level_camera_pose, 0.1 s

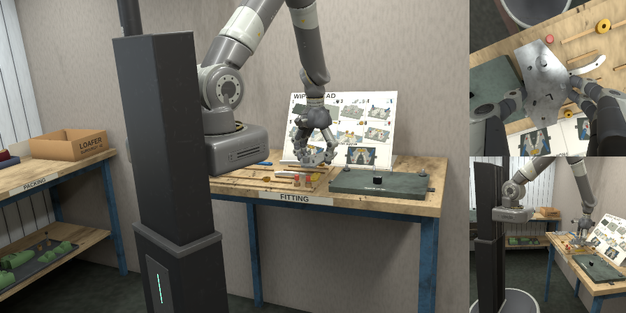R 248 430 1443, -2 100 2, -62 -3 78, 76, tips 0 -51 176, 30 48 178, 0 49 178, -30 95 176. Base. Camera 523, -2 27 96, 100 9 0
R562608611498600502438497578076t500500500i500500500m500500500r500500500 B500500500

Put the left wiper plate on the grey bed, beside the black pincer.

R573607605499600502438498578062t500537491i500470494m500470494r500501499
